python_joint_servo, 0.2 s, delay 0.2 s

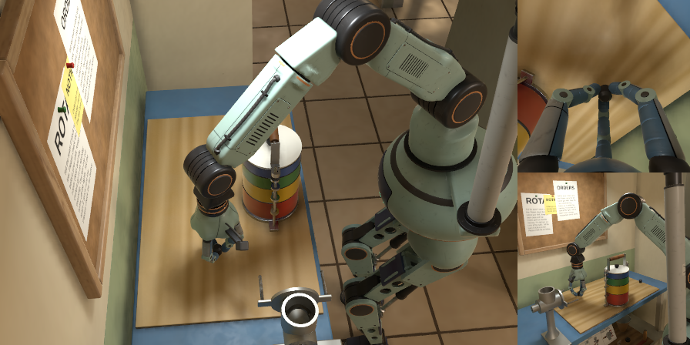R joints -32 35 90 -5 49 23, 455 293 67, 0 0 -100, 98 21 0, 14, tips 0 -14 146, 15 9 146, -13 7 146. Torso joints 279. Base. Camera 334 947 1095, 3 -64 -76, -100 -5 0
arm.servo_j([-0.559, 0.617, 1.563, -0.096, 0.853, 0.408])
arm.gripper.move(0.014)
arm.move_thumb(0.000, -0.014, 0.146)
arm.move_index(0.015, 0.009, 0.146)
arm.move_middle(-0.013, 0.007, 0.146)
torso.move(0.279)
base.move(0.000, 0.000, 0.000)

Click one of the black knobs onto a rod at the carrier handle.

arm.servo_j([-0.629, 0.363, 1.734, -0.104, 0.947, 0.278])
arm.gripper.move(0.000)
arm.move_thumb(0.000, -0.008, 0.143)
arm.move_index(0.007, 0.004, 0.143)
arm.move_middle(-0.005, 0.004, 0.142)
